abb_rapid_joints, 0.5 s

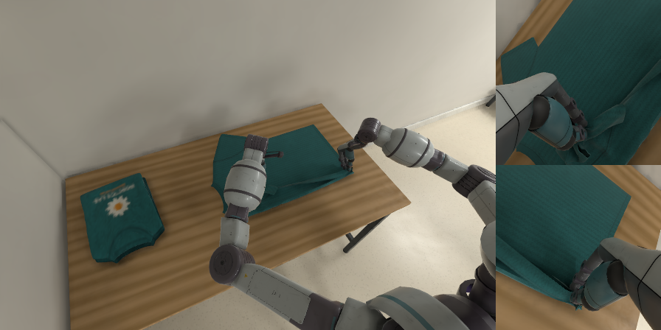R joints 82 43 -59 92 61 -91 37, 730 -234 40, -49 -4 -87, 87 5 -49, 0, tips 21 47 154, 31 65 155, 5 63 154. L joints 82 37 -50 84 58 -96 16, 772 239 72, -47 16 -87, -82 27 50, 0, tips 21 -45 153, 31 -62 155, 7 -61 153. Torso joints 448. Base. Camera 198 529 1080, 55 -22 -81, -34 -94 3
T_ROB_R: MoveAbsJ [81.9,43.1,-58.7,92.1,60.9,-90.8,37.0], vmax, fine, tool0;
T_ROB_R: g_MoveTo 0.0;
T_ROB_R: Set_thumb [21.4,47.2,154.2];
T_ROB_R: Set_index [30.8,65.1,154.9];
T_ROB_R: Set_middle [5.4,63.4,154.3];
T_ROB_L: MoveAbsJ [81.7,36.6,-49.8,84.3,58.4,-96.3,15.7], vmax, fine, tool0;
T_ROB_L: g_MoveTo 0.0;
T_ROB_L: Set_thumb [21.4,-44.9,153.1];
T_ROB_L: Set_index [30.7,-61.7,154.7];
T_ROB_L: Set_middle [6.9,-61.3,152.7];
Set_torso [447.8];
Set_base [0.0,0.0,0.0];

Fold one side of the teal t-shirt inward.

T_ROB_R: MoveAbsJ [83.3,40.4,-59.4,86.7,62.3,-93.1,34.6], vmax, fine, tool0;
T_ROB_R: Set_thumb [26.3,84.9,136.6];
T_ROB_R: Set_index [29.0,42.8,144.2];
T_ROB_R: Set_middle [6.7,51.6,148.0];
T_ROB_L: MoveAbsJ [84.5,31.6,-52.8,72.3,58.1,-95.0,3.4], vmax, fine, tool0;
T_ROB_L: Set_thumb [25.1,-78.1,138.5];
T_ROB_L: Set_index [27.9,-38.5,143.6];
T_ROB_L: Set_middle [7.0,-53.2,148.3];
